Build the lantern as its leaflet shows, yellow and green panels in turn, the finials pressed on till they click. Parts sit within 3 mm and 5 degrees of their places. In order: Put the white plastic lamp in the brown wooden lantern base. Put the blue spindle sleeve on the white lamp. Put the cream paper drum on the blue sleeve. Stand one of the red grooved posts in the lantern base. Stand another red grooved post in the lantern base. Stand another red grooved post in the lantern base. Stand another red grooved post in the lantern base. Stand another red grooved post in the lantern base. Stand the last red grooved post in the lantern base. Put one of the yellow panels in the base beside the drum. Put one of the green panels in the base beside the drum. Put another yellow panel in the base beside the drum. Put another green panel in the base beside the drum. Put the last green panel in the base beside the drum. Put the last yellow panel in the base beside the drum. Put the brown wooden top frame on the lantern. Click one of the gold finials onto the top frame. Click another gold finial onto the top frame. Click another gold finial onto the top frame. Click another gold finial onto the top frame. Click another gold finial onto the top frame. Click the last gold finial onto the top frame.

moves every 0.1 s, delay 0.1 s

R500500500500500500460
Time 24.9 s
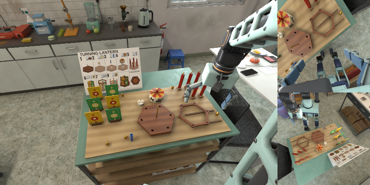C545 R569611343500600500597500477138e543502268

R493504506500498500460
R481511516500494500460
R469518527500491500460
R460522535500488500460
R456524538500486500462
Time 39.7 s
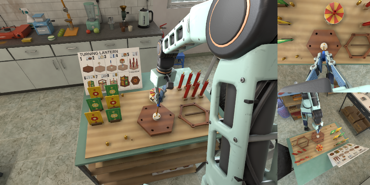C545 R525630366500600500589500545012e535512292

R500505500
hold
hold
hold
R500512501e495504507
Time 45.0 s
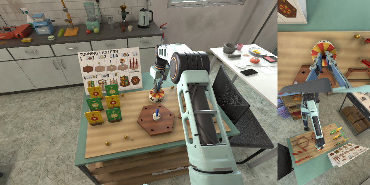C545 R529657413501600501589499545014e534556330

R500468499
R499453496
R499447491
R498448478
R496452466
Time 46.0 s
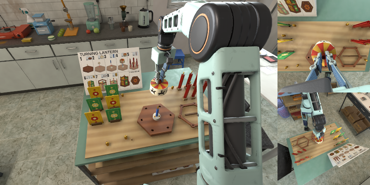C545 R526615386500600502589499545014e535516298

R494501445
R496524462
R498544482
R499545496
R500533499e495508513
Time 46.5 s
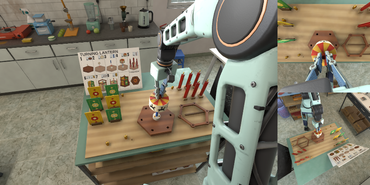C545 R525626366500600501589499545014e535512291

R500516499
R500505500
hold
hold
hold
R501501500
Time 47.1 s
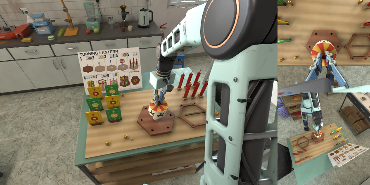C545 R525632366500600501589499545014e534513293

R501503501
R501505501
R500505500
R500505500501501500500
R500505500
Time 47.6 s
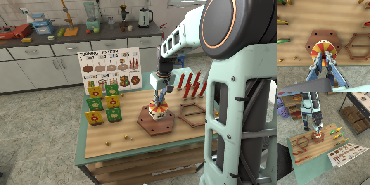C545 R525635366500600502590499544014e534513294

R500506499500500500500
R500506500
hold
hold
hold
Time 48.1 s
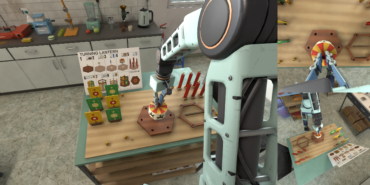C545 R525637366500600501590499544014e534514295

R500507500
R500514500
R500515500
R500511500
R500505500
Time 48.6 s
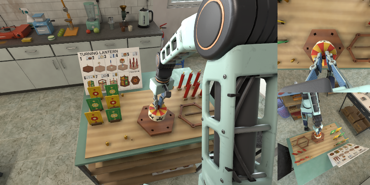C545 R525642366500600501590499544014e533516298

hold
R500501500
hold
R500501500500500500518
hold
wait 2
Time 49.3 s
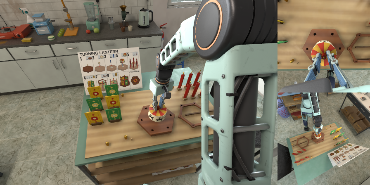C545 R525643366500600501590499544033e533516298

R500498500
R500486500
R500474500
R500470500
R500474500
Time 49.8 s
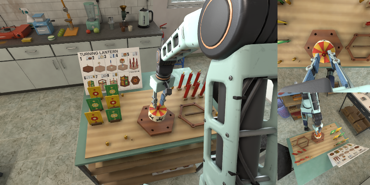C545 R525634366500600502590499544033e534513293

R500485500
hold
R500500500
hold
hold
B501498502
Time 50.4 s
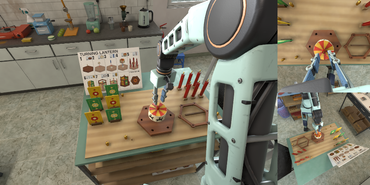C545 R525630366500600501590499544033e534512291

B502494505
B503489509
B505485512
B507482516
B508478519
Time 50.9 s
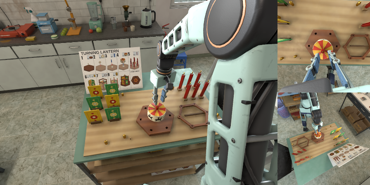C545 R525630366500600502590499544033e534512292

B509475522
B510472524
B511469526
B512466528
B513465530
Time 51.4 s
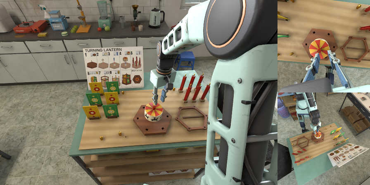C545 R525630366500600502590499544033e534512292

B513464531
B514463532
B514463532
B514463532
B513464531
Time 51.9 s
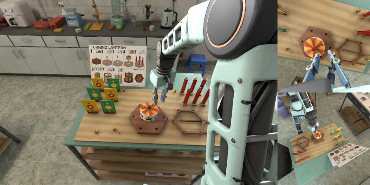C545 R525630366500600501590499544033e534512291

B512465530
B512466529
B512468527
B511471525
B509474523
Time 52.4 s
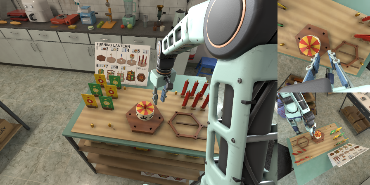C545 R525630366500600501590499544033e534512291

B508478519
B507481516
B506484514
B504488510
B502492506
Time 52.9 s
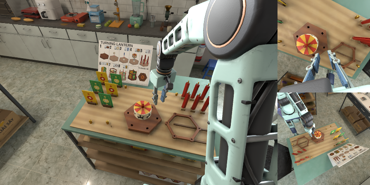C545 R525630366500600501590499544033e534512291

B501496503
hold
hold
hold
hold
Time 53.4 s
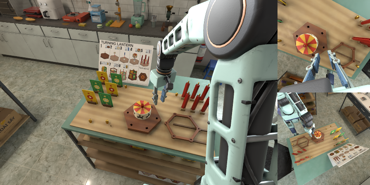C545 R525630366500600501590499544033e534512291

R515498506500492500508
R531496513500484500500
R544494519500478500500
R552493522500473500500
R556493524500470500500
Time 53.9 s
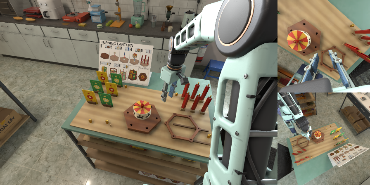C545 R543627374500600501571499570041e543514296

R557493524500470499500
R557492524500470499500
R553494522500473499500
R539503516500480500500
R524511510500487500500
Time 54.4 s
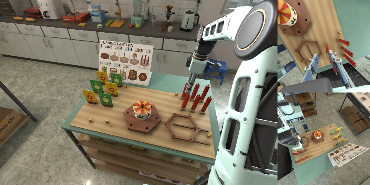C545 R571625386500600500528500596041e557523305

R509509505501494499500
hold
R500500500
hold
hold
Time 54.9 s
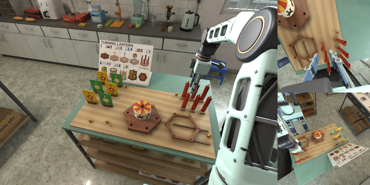C545 R573627387501600500523499597041e558525306

hold
R494507499500499500500
R489514499499498500500
R491521500
R497524500
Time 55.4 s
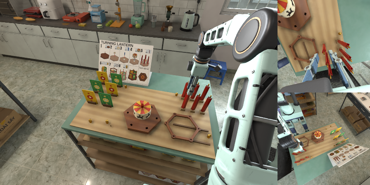C545 R570633387501600500521500598041e558526308

R501526500
R500526500
R500524500
R500520500
R500511500
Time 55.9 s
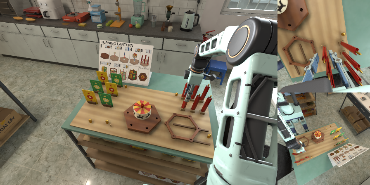C545 R570646387501600499521500598041e559531312

hold
hold
R500500500500500501468
hold
R500500500500500500500
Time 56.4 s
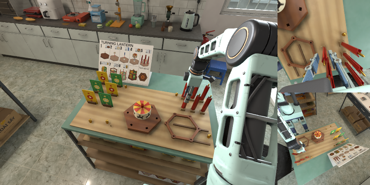C545 R570647387500600500521500598028e559532312

R500500500
hold
hold
hold
hold
R500491500
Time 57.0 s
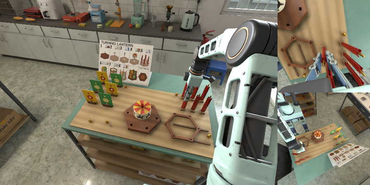C545 R570647387500600500521500598017e559531312

R500482500
R500477499
R498474499500501500500
R487468499500506500500
R473463497500514500500
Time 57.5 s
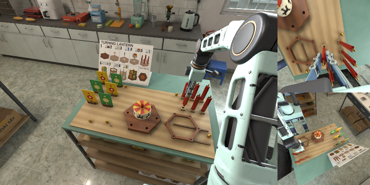C545 R568634386500600500525500597017e557526307

R457467494500522500500
R445474492499529500500
R439478492499532500500
R439478492499532500500
R441479492499532500500
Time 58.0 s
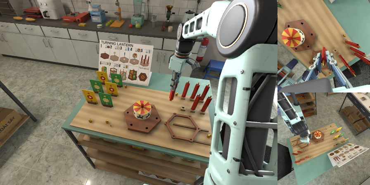C545 R540619382501600500570499571017e541517300

R439481492500533500500
R438486492500533500500
R436491491500534501500
R437494492500534501500
R437496492500534501500
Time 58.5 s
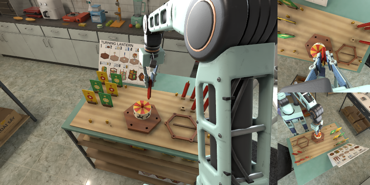C545 R505612377501600500599499516017e526515295

R442505492500532500500
R449518493500528500500
R470539497500516501500
R490553500e486514513
R500551501e491513512
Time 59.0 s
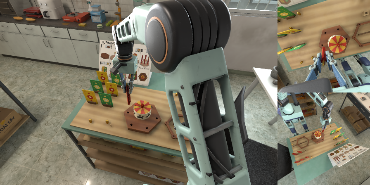C545 R484627374500600500597499477017e514521299

R502536500501500500500e495510510
R501518499
hold
R500500500
hold
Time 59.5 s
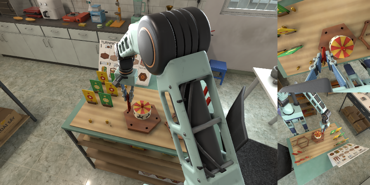C545 R484636374500600501597500477017e512524302

hold
R499501500
R497503499500500501500
R495504499
R496504500501500501500
R496504500
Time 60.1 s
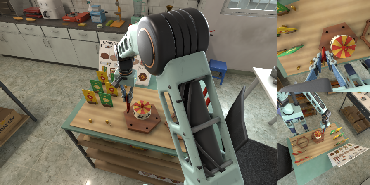C545 R483638374499600501597501477017e512525302

R498504500
R499505500
R500506500
R500506500
R500505500
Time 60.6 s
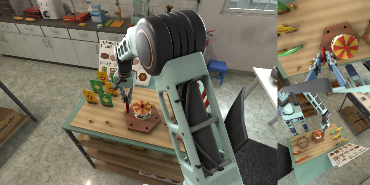C545 R482641374499600502597501477017e511525303

R500506500
R500506500
R500505500
R500505500
hold
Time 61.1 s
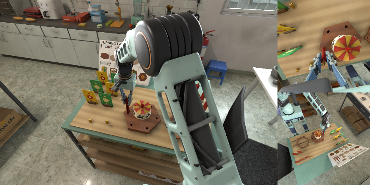C545 R482644374499600502597501477017e511527304

hold
R500501500500500500518
hold
hold
hold
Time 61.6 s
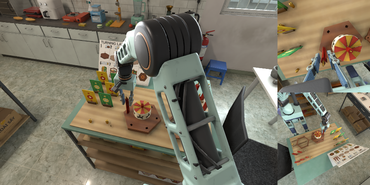C545 R482644374499600502597501477035e511527304

R500499500
R500486500
R500469500
R501452500
R504443500500499500505
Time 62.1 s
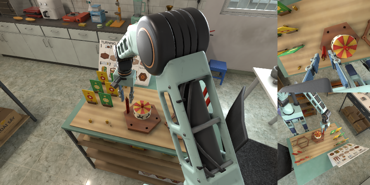C545 R482632374499600502597502477035e513522300

R523455501500490500500
R545475503500479500500
R560493505499474500500
R564501505499472499500
R564504505499472499500
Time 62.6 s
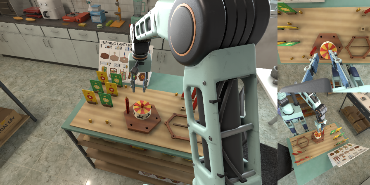C545 R506619376499600501599501514040e526516296

R564504505500471499500
R564503506500472499500
R564503505500472499500
R565504505500471500500
R565504505500471500500
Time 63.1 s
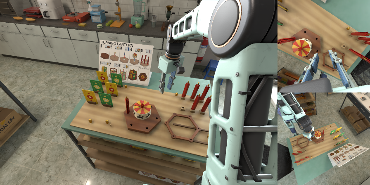C545 R541621379499600500578501562040e542516298

R566504505500471499500
R565504506500471499500
R563504506500472499500
R562505505501473499500
R548510504501479499500
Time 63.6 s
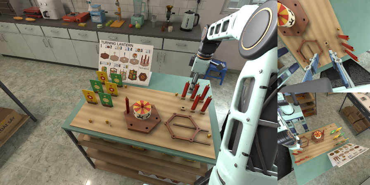C545 R576623383499600500535501594040e559522303

R531515502500486499500
R514513502500493499500
R504505501
hold
hold
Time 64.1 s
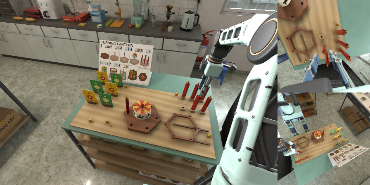C545 R585628383500600499523500597040e564525305

R499507500501499500500
R499514500
R500520499
R500523500
R500525500
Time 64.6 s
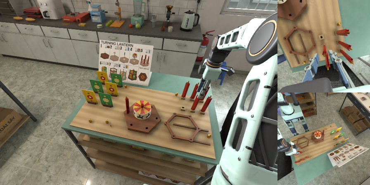C545 R585636383500600500522500598040e565527307

R500525500
R500522500
R500519500
R500511500
hold
